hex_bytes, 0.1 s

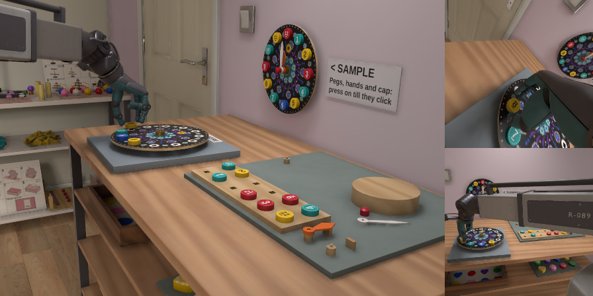R -247 277 1241, 1 100 1, 72 -1 70, 42, tips 15 19 122, 24 76 123, 6 76 123, -9 30 74, -18 31 65. Base. Camera 350, 1 27 96, 100 -2 0

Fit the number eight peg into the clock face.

8008017F18008008005E78017F18008008008007FA8198017FD8068177FE81181A800800800
